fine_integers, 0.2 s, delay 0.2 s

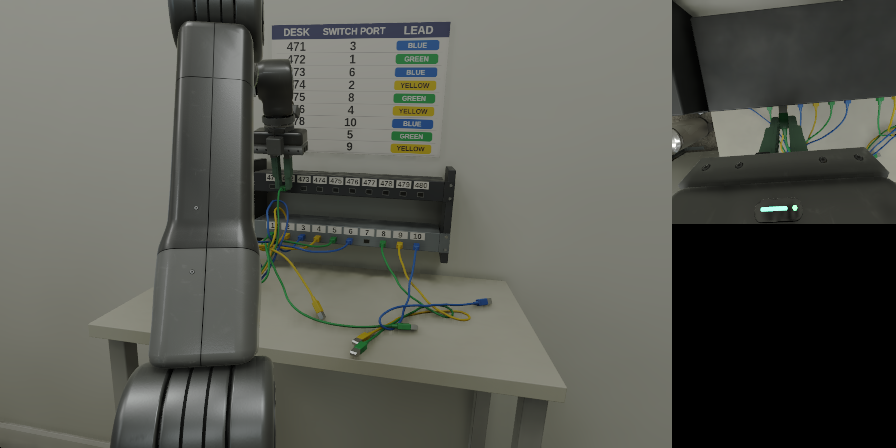R 592 332 1026, 22 8 -97, 33 -94 0, 12. Base. Camera -145 -244 1144, 84 50 -22, 51 -86 3
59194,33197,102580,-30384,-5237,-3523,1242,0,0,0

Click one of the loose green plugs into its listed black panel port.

60182,33569,102665,-30379,-5235,-3536,7,-3,0,0
